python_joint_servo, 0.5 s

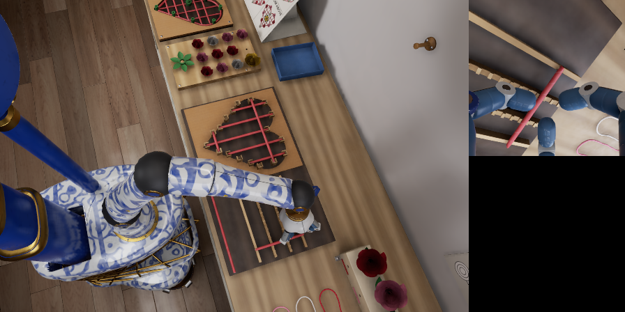R joints 10 20 -12 89 -6 61 67, 529 -203 80, 12 -21 -97, 6 -97 22, 25, tips 0 -20 132, 18 11 133, -18 10 133. Torso joints 286. Base. Camera 258 -270 1092, 15 31 -94, 95 -29 6
arm.servo_j([0.168, 0.341, -0.211, 1.557, -0.096, 1.063, 1.173])
arm.gripper.move(0.025)
arm.move_thumb(0.000, -0.020, 0.132)
arm.move_index(0.018, 0.011, 0.133)
arm.move_middle(-0.018, 0.010, 0.133)
torso.move(0.286)
base.move(0.000, 0.000, 0.000)

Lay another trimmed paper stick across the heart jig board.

arm.servo_j([0.211, 0.473, -0.226, 1.430, -0.056, 1.183, 1.174])
arm.gripper.move(0.026)
arm.move_index(0.019, 0.011, 0.133)
arm.move_middle(-0.018, 0.011, 0.133)
